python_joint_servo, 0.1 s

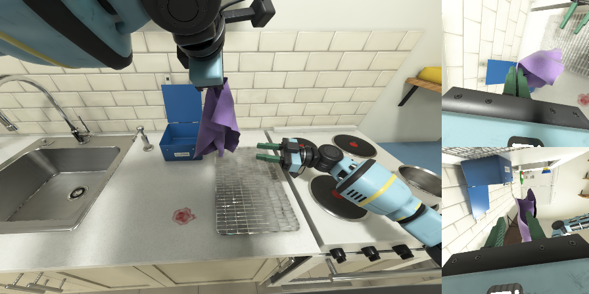R joints 58 51 -45 96 144 -44 91, 529 -160 1062, 26 97 -3, -96 25 -14, 41. L joints 138 18 -85 102 74 -83 -7, 505 -12 1309, 75 -17 -64, -65 0 -76, 2. Torso joints 475. Base. Head -3 40. Camera 151 -4 1405, 76 -4 -64, -5 -100 0
right.servo_j([1.009, 0.895, -0.791, 1.667, 2.518, -0.773, 1.584])
right.gripper.move(0.041)
left.servo_j([2.416, 0.311, -1.475, 1.788, 1.292, -1.457, -0.122])
left.gripper.move(0.002)
torso.move(0.475)
base.move(0.000, 0.000, 0.000)
head.move(-0.048, 0.700)

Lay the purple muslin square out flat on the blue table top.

right.servo_j([0.908, 0.832, -0.695, 1.712, 2.492, -0.687, 1.553])
left.servo_j([2.430, 0.311, -1.465, 1.767, 1.308, -1.464, -0.145])
left.gripper.move(0.000)
torso.move(0.474)
